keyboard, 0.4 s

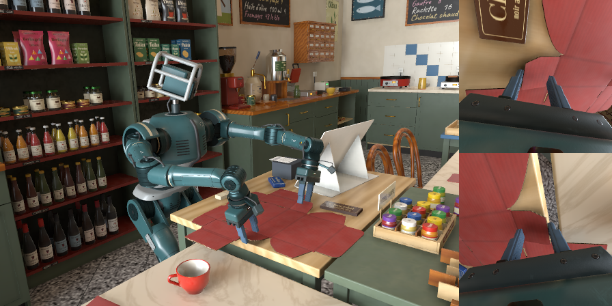R 42 520 1019, 21 95 22, -63 30 -71, 46. L 262 516 1267, -21 95 -23, -64 -31 -71, 46. Base. Camera 544, -1 24 97, 100 4 0

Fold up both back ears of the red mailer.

R> d15 r29 w16 i5 l4 x5 L> a15 r29 s16 k5 j4 x4
